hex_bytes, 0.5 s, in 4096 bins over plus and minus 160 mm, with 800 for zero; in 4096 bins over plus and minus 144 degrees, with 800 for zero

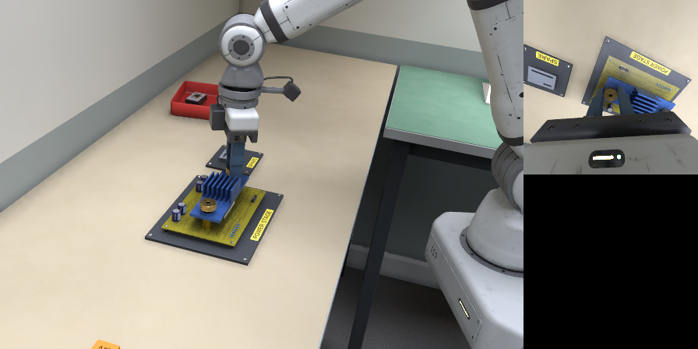R -4 475 888, 1 100 -1, 22 -1 -97, 25. Base. Camera 540, 5 48 88, 100 -9 0

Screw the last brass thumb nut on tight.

80080080080080080FA38800800800
